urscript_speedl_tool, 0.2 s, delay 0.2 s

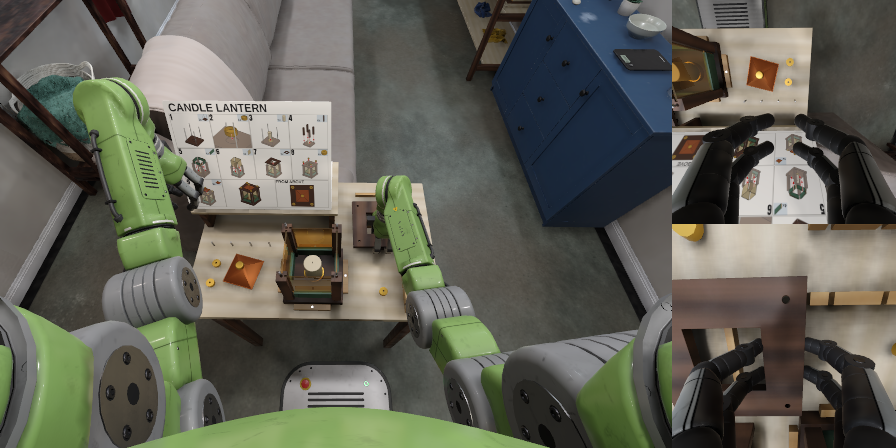R 139 828 420, 0 100 0, 0 0 -100, 39, tips 18 -27 146, 18 27 146, -18 27 146, -18 -28 146. L -349 561 391, 0 100 0, -100 0 5, 21, tips 18 19 147, 18 -18 146, -18 -19 147, -18 19 147. Base. Camera 1659, 0 87 50, 100 0 0

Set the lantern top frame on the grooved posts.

speedl(in_tool([-0.002, -0.003, -0.006, 0.00, 0.00, 0.00]), a=5) # right
rq_move(207) # right
set_thumb([0.000, 0.000, 0.000]) # right
set_index([0.000, 0.000, 0.000]) # right
set_middle([0.000, 0.000, 0.000]) # right
set_ring([0.000, 0.000, 0.000]) # right
speedl(in_tool([0.000, 0.000, 0.000, 0.00, 0.00, 0.00]), a=5) # left
rq_move(212) # left
set_thumb([0.000, 0.000, 0.000]) # left
set_index([0.000, 0.000, 0.000]) # left
set_middle([0.000, 0.000, 0.000]) # left
set_ring([0.000, 0.000, 0.000]) # left
set_base([0.000, 0.000, 0.00])
